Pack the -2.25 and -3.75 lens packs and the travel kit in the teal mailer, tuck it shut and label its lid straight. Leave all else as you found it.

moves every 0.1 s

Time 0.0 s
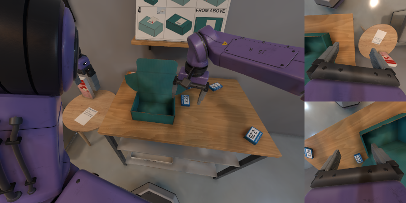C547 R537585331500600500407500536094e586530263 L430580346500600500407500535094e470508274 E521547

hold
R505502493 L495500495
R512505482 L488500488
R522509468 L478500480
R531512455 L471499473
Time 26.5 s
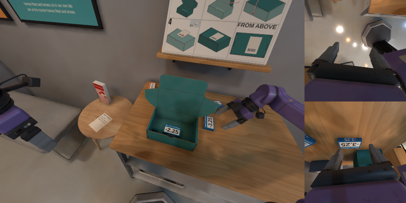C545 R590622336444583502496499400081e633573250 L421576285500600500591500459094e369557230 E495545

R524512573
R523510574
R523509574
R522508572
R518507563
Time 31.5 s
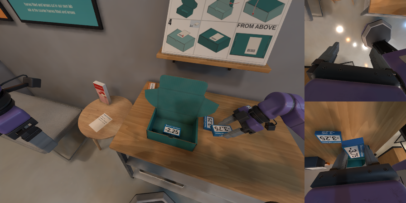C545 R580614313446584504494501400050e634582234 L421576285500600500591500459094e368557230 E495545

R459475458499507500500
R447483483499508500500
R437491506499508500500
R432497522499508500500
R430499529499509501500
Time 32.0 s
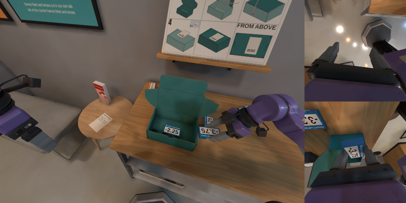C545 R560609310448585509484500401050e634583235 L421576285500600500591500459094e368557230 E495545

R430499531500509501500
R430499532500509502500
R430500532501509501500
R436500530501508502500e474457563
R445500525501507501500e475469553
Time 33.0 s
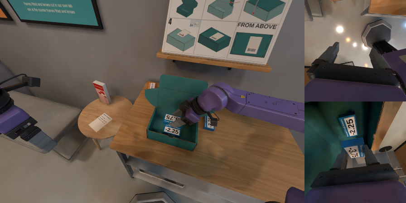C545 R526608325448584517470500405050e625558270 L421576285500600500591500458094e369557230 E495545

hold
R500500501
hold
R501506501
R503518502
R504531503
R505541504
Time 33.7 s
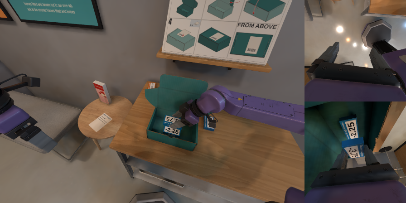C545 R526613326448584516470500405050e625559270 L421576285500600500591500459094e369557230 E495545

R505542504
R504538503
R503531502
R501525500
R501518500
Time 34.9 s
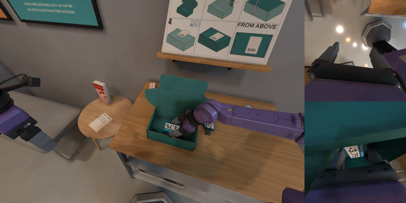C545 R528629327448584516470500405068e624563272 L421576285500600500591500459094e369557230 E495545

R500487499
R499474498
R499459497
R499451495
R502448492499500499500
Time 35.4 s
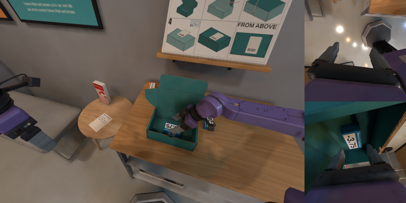C545 R528617326448584517470500405068e625561270 L421576285500600500591500459094e369557230 E495545

R506450486498500496500
R518461473495500486500
R530473461492500474500
R539483451489500466500
R543489448488500463500
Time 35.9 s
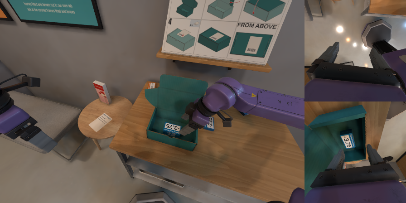C545 R536604314470595510470500405068e625555267 L421576285500600500591500459094e369557230 E495545

R540493453489500466500
R534495461491500472500
R523497474494500481500
hold
hold
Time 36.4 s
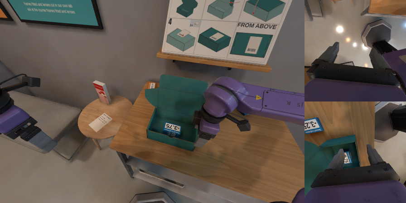C545 R546602302499600501470500405068e623548266 L421576285500600500591500459094e369557230 E495545

hold
hold
hold
B500500496
B500500484
B500500466
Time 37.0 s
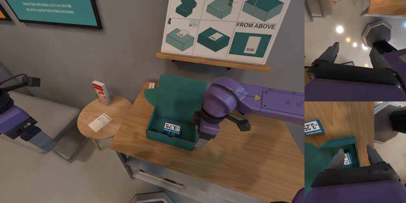C545 R547602302500600500470500405068e623547266 L421576285500600500591500459094e369557230 E495545

R501500500 B500500449
R502500500500501500500 L502499501 B500500436
B500500428
B500500425
B500500428
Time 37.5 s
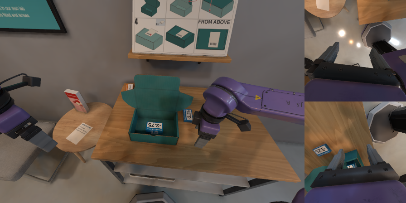C545 R547602301500600500469500405068e623547266 L421576285500600500591500459094e369556230 E495545

B500500437
B500500450
B500500466
hold
L499501499
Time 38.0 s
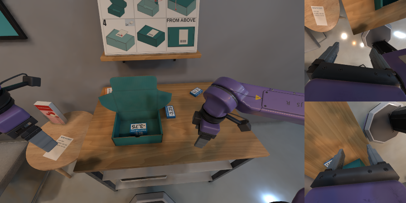C545 R547602301500600500469500405068e623547266 L421576285500600500591500459094e369556231 E495545

R499500500500499500500
L499500499
R499500500
hold
hold
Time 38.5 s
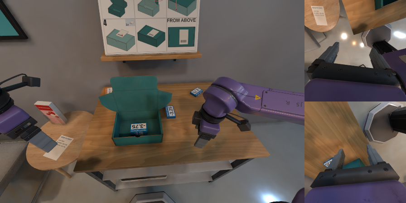C545 R546602301500600500470500405068e623547266 L421576285500600500591500458094e369556230 E495545

hold
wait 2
R500502500 L500502500
R500508500e500509500 L500508500e500509500
R500518500e500518500 L500518500e500518500
R500528500e500527500 L500528500e500527500
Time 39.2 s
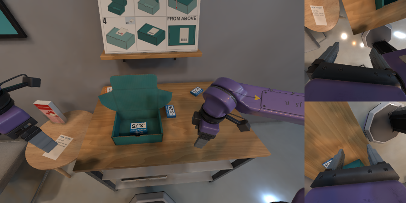C545 R546603302500600500470500405068e623546266 L421576285500600500591500459094e369556230 E495545

R500534500e500531500 L500534500e499533500
R500536500e500532501 L500536500e499534500
R500533500e500531501 L500533500e499532500
R500528500e500529500 L500528500e500528500
R500520500e500525499 L500520500e501522500
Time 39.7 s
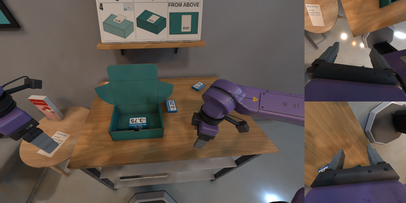C545 R546604301500600500470500405068e623547267 L421577285500600500591500459094e368556230 E495545

hold
hold
hold
hold
hold
L502507513506492501500
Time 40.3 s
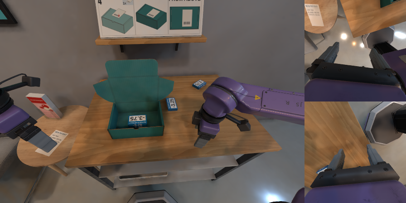C545 R546602301500600500470500405068e623547266 L421576285500600500591500459094e369556230 E495545

L503513528513484502494e499507508
L505522548523473503500
L507528562530465502489
L508531572536460499500
L508531575539460495500
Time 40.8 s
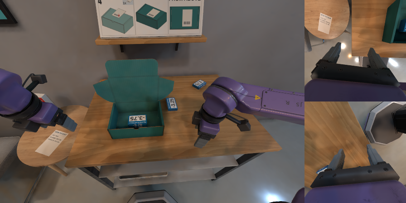C545 R546602301500600500470500405068e623547266 L423584305491595529599510497083e369558234 E495545

L503528575534467493500
L497524573527476493500
L490519573
L485516574
L483514575504498499500
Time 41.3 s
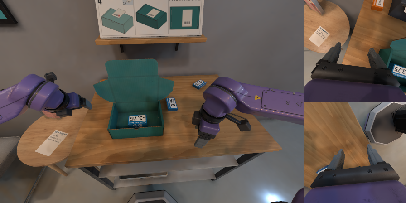C545 R546602301500600500470500405068e623547266 L421593333486585551597500525083e371556243 E495545

L482513576
L482513576
L484513577
L489515577
L495517577
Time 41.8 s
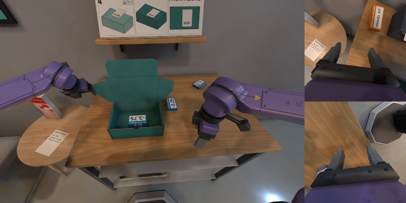C545 R546602301500600500470500405068e623547266 L415598362486585552597500526083e378551259 E495545

L504519576
L512520575
L520521573
L525520569
L525518560
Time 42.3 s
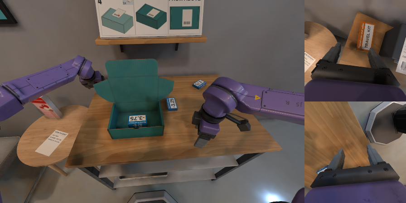C545 R546602301500600500470500405068e623547266 L421606389486585552597500525083e395553281 E495545

L522514548
L515509531
L508505517
hold
hold
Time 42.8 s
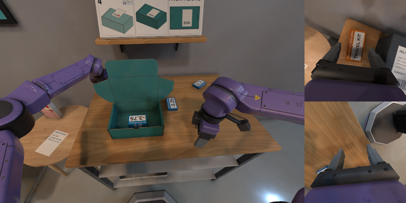C545 R546602301500600500470500405068e623547266 L425609399487584552597500525083e408558290 E495545

hold
hold
L500508500500500500496
L500515500500500500493
L501522501
L501523501
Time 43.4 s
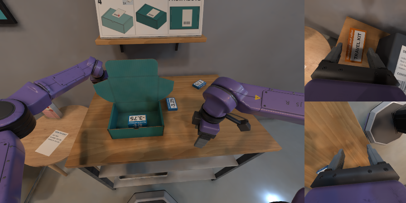C545 R546602301500600500470500405068e623547266 L426612399487584553597500525076e408560291 E495545

L501517501
L501510500
hold
hold
hold
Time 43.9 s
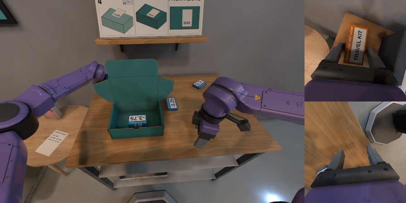C545 R546602301500600500470500405068e623547266 L426617400487584553597500525076e408561291 E495545

L499500500500500500470
hold
hold
hold
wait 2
L500487500
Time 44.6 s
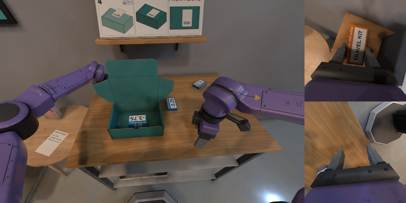C545 R546602301500600500470500405068e623547266 L426617400487584553597500525055e408562291 E495545

L499475497
L494467485
L487468468
L479473451
L475477440e444484452
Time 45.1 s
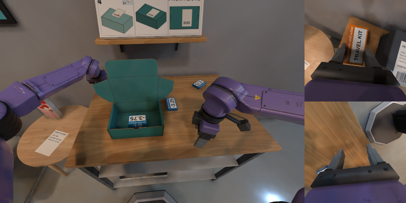C545 R546603301500600500470500405068e623547266 L423607393486584553597500525055e400555285 E495545

L476479432
L481479429
L488479426
L495481425
L503484424
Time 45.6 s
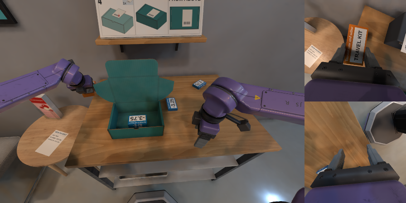C545 R546603301500600500470500405068e623547266 L416599367486583553597500525055e381552264 E495545

L510486424
L515488424
L518489424
L519489424498503501500
L521489427496508501500
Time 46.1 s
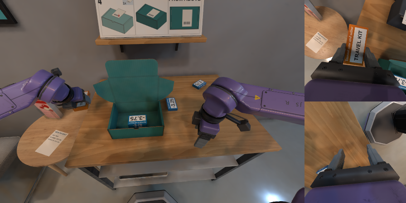C545 R546603301500600500470500405068e623547266 L420594338487583553597500525055e372554246 E495545

L529491438492521502500
L539494454488535503500
L553497474486549503500
L564499491486557502500
L572499502489562500500
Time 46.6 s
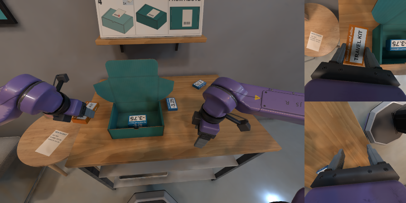C545 R546603302500600500470500405068e623547266 L435591321504590543598504481055e371555242 E495545

L577499507492563497500e520480544
L579499508497564494500
L579499509500563491500
L576499509504561489500
L571498508506557487500
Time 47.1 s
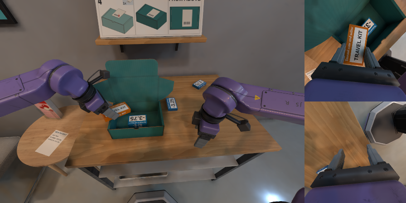C545 R546603301500600500470500405068e623547266 L464591324536591520553497415055e380548259 E495545

L560498507507548487500
L547498505506537488500
L530498504505523491500
hold
L507499501
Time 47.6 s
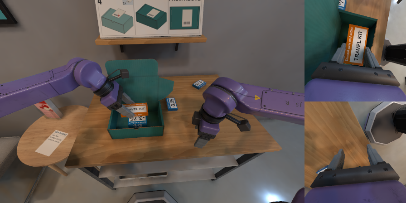C545 R546603301500600500470500405068e623547266 L481591326554584504509500400055e386550270 E495545

hold
hold
hold
L500510501
L500521503
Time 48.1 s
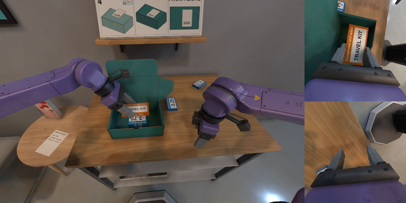C545 R546603301500600500470500405068e623547266 L482591326555584504507500400055e386551271 E495545

L499531505
L499534506
L499531505
L500526503
L500521501
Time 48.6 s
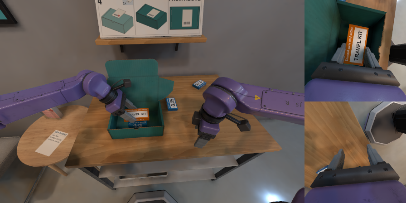C545 R546603301500600500470500405068e623547266 L481602328555584504507500400055e386555272 E495545

L500518500
hold
L500507500500500500517
hold
hold
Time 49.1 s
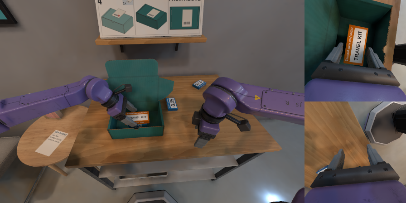C545 R546603301500600500470500405068e623547266 L481607328555584504507500400072e386556273 E495545

L500500500
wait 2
R500498500 L500498500
R500494500e500494500 L500494500e500495500
R500488500e500488500 L500488500e500489500
R500480500e500480500 L500480500e500480500
R500473500e500474500 L500473500e500474500
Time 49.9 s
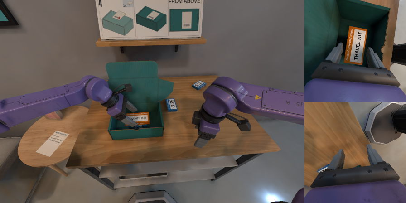C545 R546602301500600500470500405068e623547266 L481607328555584504507500400072e386556273 E495545

R500466500e500469499 L500466500e500469500
R500463500e500467499 L500463500e501467500
R500465500e500467499 L500465500e500467500
R500467500e500468500 L500468500e500468500
R500468500e500468500 L500468500e500468500
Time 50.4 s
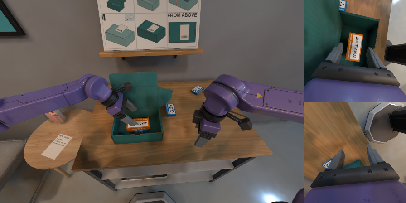C545 R546601301500600500470500405068e623547266 L481605328555584504507500400072e386556273 E495545

R500468500e500468500 L500468500e500468500
R500468500e500468500 L500468499e500468500
R500467500e500468500 L500467499e500468500
R500468500e500468500 L500469499e500469500
R500468500e500469500 L500468500e500469500
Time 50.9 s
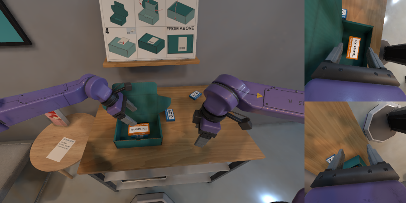C545 R546601302500600500470500405068e623547266 L481605328555584504507500400072e386556273 E495545

R500471500e500470500 L500471500e500470500
R500471500e500471500 L500471500e500470500
R500472500e500471500 L500472500e500471500
R500471500e500471500 L500471500e500471500
R500473500e500471500 L500473500e500472501
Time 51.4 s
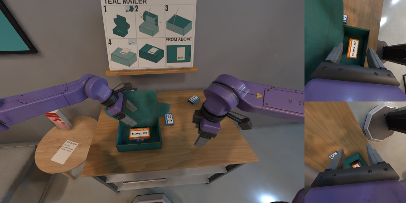C545 R546601302500600500470500405068e623547266 L481605328555584504507500400072e386556273 E495545

R500478500e500473501 L500478500e500474501
R500485500e500481501 L500485500e500481501
hold
hold
hold
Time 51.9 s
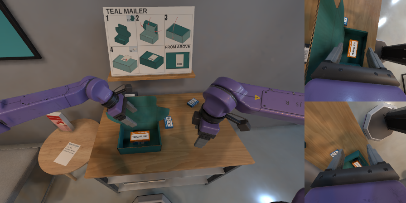C545 R546603302500600500470500405068e623547266 L481607328555584504507500400072e386556273 E495545

hold
B496500500
B484500500
B467500500
B452500500
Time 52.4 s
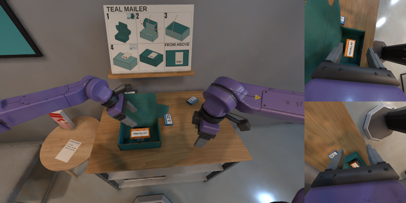C545 R546603301500600499470499405068e623547267 L482607327555584503507499400072e386556274 E495545

B445500500
B447500501
B458500501
B475500500
L499502504
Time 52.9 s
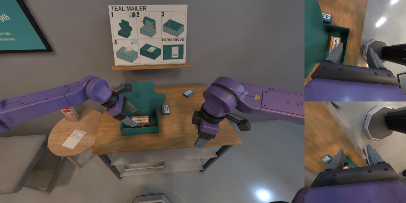C545 R546602302500600501470501405068e623547268 L481607328555584505507501400072e386557275 E495545

hold
hold
hold
hold
hold
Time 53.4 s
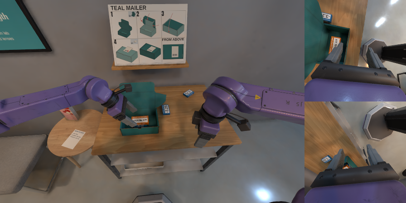C545 R546602302500600500470500405068e623547267 L481607328555584504507500400072e386556273 E495545

hold
hold
hold
R500500499
hold
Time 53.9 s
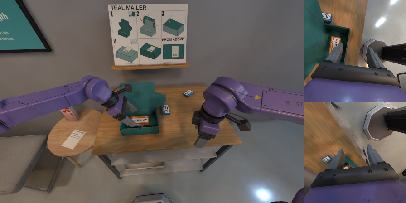C545 R546602302500600500470500405068e623547266 L481607328555584504507500400072e386556273 E495545

hold
hold
hold
Re501508504
Re503516507
Re503523510
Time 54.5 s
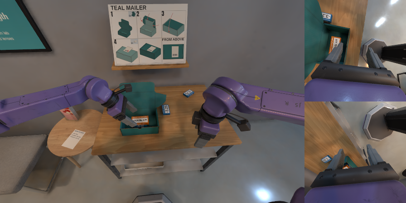C545 R546602301500600500470500405068e623549267 L481607328555584504507500400072e386556273 E495545

Re503525511
Re502525511
Re502524510
Re501523509
Re500523509
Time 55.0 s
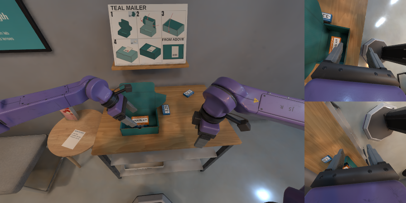C545 R546602301500600500470500405068e624558271 L481607328555584504507500400072e386556273 E495545

Re499522509
Re499523509
hold
hold
hold
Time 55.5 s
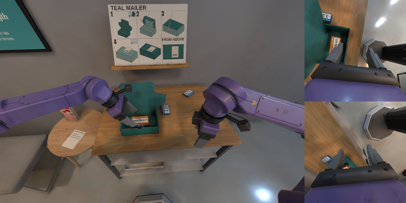C545 R546603301500600500470500405068e624565274 L481607328555584504507500400072e386556273 E495545

hold
hold
R499501506500490502500 L494501503500500500497
R498503513500479504496 L487502506
R496505522501463507500e501506500 L479503510500500499500
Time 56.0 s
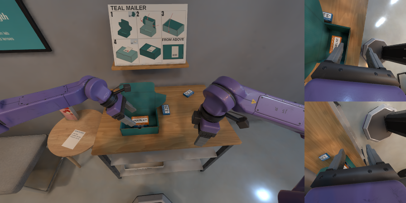C545 R546603304498600500481499402064e624566274 L479607329555584504507500400069e385557273 E495545

R495506529502452509497e500507501 L473504513500500499494
R494507534504443511500 L467505515500500498500
R493508536506439512500 L464505517500500498497
R493508537509437512500 L462505518
R493508538511437513495 L461505518500500499496
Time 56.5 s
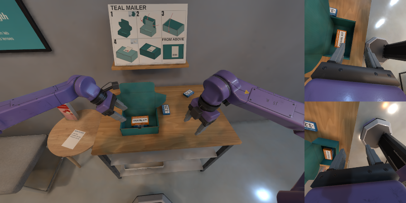C545 R544606316484599498552507415056e623568275 L467609335557582504507500400056e382560269 E495545

R494508538513437513500 L461506518500500499500
R494508538514437513497 L461506518500500499497
R494508538517438513500 L461506518500500498500
R494508539519438513500e494509510 L461506518500500498496
R493508539521439514500 L461506518
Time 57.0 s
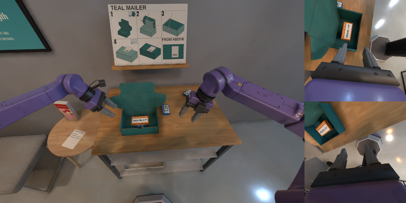C545 R541609331469595498594531483053e622569277 L452611342559581504507500400049e379562266 E495545

R494508538522440514495 L461505519500500499497
R494508538524441514500 L461506519500500499500
R494507538526441514497 L461506519500500498496
R493507538528442514500 L463506520
R493507538530443514500 L465506523501500498497
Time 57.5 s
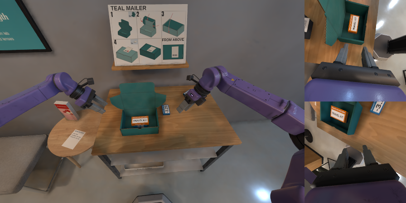C545 R539612345454589496568538563045e618573283 L438614349560580504507500400039e379564267 E495545

R493507538532444515500 L472506529
R492507538534445515495 L479507534500500499500
R491506539534448515500 L490507538
R488507540532454513497 L499507539500500500497
R482508548524467510500 L506506537
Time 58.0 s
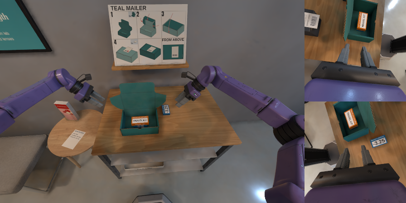C545 R536614360441580495504509600037e612575289 L431616362562579504507499400036e386565276 E495545

R475509554 L510505533
R473509553 L510504527
R474507546 L508503521
R482504530 L505502514
R490502516
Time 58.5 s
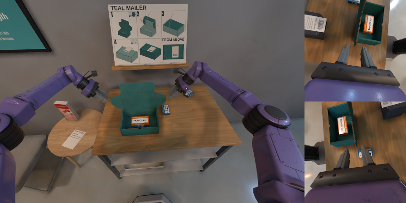C545 R527617377438578495492501600037e594576301 L435618371562579504507500400036e397567285 E495545

hold
hold
hold
hold
R495506500500500500494 L505506500500500500495
R490513499500500500489 L511513500500500500490
